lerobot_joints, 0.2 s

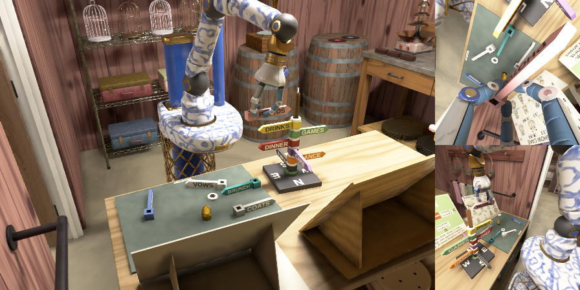R joints -25 19 -12 86 -11 81 16, 501 61 322, -2 -26 -97, 100 -1 -2, 24, tips 0 -16 150, 13 9 147, -26 13 146. Torso joints 589. Base. Camera 1335 -412 731, -82 32 -48, 38 92 -4
{"j1.pos": -24.9, "j2.pos": 18.6, "j3.pos": -11.8, "j4.pos": 85.6, "j5.pos": -10.9, "j6.pos": 80.9, "j7.pos": 16.2, "grip.pos": 17, "thumb_x.pos": 0.0, "thumb_y.pos": -15.5, "thumb_z.pos": 149.7, "index_x.pos": 13.3, "index_y.pos": 9.2, "index_z.pos": 146.6, "middle_x.pos": -25.8, "middle_y.pos": 13.0, "middle_z.pos": 146.4, "t1.pos": 588.7, "forward.pos": 0.0, "left.pos": 0.0, "turn_left.pos": 0.0}

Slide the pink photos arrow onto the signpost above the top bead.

{"j1.pos": -28.5, "j2.pos": 19.7, "j3.pos": -10.3, "j4.pos": 77.8, "j5.pos": -10.4, "j6.pos": 89.0, "j7.pos": 20.9, "grip.pos": 7, "thumb_x.pos": 0.0, "thumb_y.pos": -4.8, "thumb_z.pos": 144.4, "index_x.pos": 10.7, "index_y.pos": 2.2, "index_z.pos": 144.1, "middle_x.pos": -20.6, "middle_y.pos": 5.7, "middle_z.pos": 143.9, "t1.pos": 588.7, "forward.pos": 0.1, "left.pos": -0.1, "turn_left.pos": 0.0}
